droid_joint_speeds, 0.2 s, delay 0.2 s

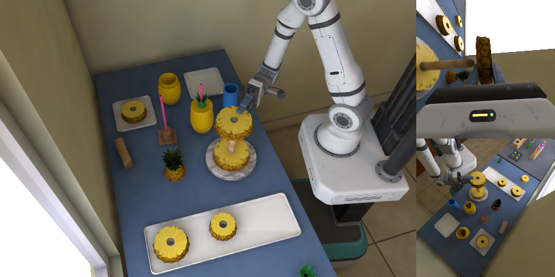R joints 43 28 143 82 91 -81, 420 -31 224, 57 82 0, 0 1 100, 28. Torso joints 479. Camera 583 747 1162, -4 -59 -81, -100 7 0

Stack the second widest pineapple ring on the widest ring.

[0.01, 0.24, -0.03, -0.01, -0.03, -0.22, 0.79, 0.000]
